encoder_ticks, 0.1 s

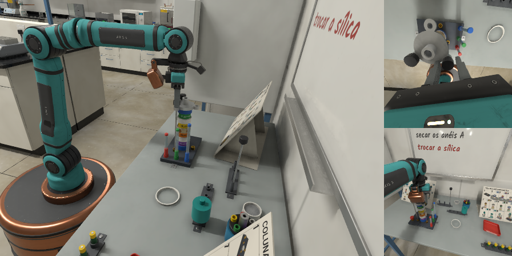R joints 4 2 86 0 92 162, 673 -39 249, 0 0 -100, 24 -97 0, 36. Camera 855 -831 588, -12 87 -49, 98 18 7
2090,2069,3030,2048,3092,3895,36

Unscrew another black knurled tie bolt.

2090,2069,3030,2048,3092,3872,18
